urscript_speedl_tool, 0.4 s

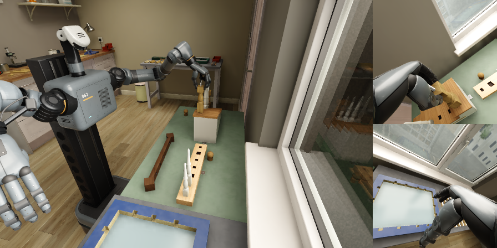R -333 321 265, 1 100 0, 71 -1 -71, 96, tips 17 -13 122, 29 106 123, 6 107 125, -18 107 121. L 77 349 1015, 1 100 -1, -97 1 26, 29, tips 17 -22 123, 25 -68 125, 6 -68 125, -13 -42 57. Base. Camera 703, -1 50 86, 100 2 0

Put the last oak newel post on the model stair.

speedl(in_tool([0.000, 0.000, 0.000, 0.00, 0.00, 0.00]), a=5) # right
rq_move(0) # right
set_thumb([0.000, 0.000, 0.000]) # right
set_index([0.000, 0.000, 0.000]) # right
set_middle([0.000, 0.000, 0.000]) # right
set_ring([0.000, 0.000, 0.000]) # right
speedl(in_tool([0.000, 0.001, 0.026, 0.00, 0.00, 0.00]), a=5) # left
rq_move(216) # left
set_thumb([0.000, 0.000, 0.000]) # left
set_index([0.000, 0.000, 0.000]) # left
set_middle([0.000, 0.000, 0.000]) # left
set_ring([0.000, 0.000, 0.000]) # left
set_base([0.000, 0.000, 0.000])
